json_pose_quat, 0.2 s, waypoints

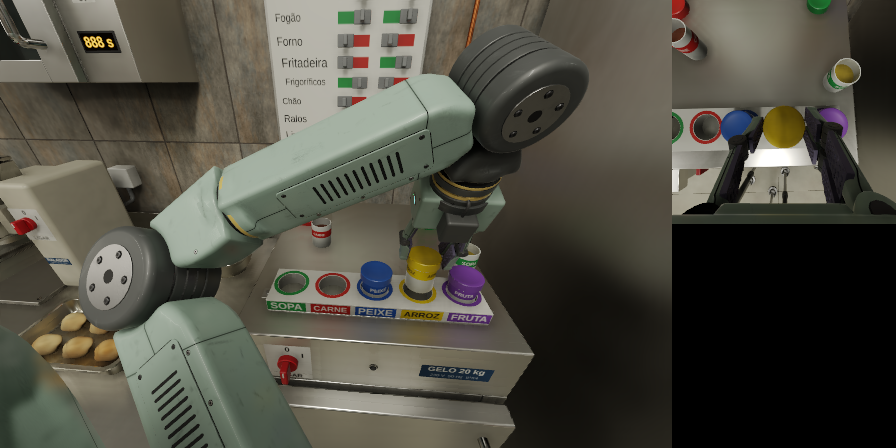R 570 112 112, 36 19 -91, 47 -88 0, 51. Base. Camera 231 51 343, 71 49 -50, 56 -83 0
{"arm": {"position": [0.570, 0.112, 0.112], "rotation": [0.051, -0.948, -0.237, -0.204], "gripper": 0.051}, "base": [0.000, 0.000, 0.000]}

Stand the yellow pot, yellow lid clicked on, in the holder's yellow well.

{"arm": {"position": [0.571, 0.112, 0.097], "rotation": [0.050, -0.949, -0.234, -0.205], "gripper": 0.042}}
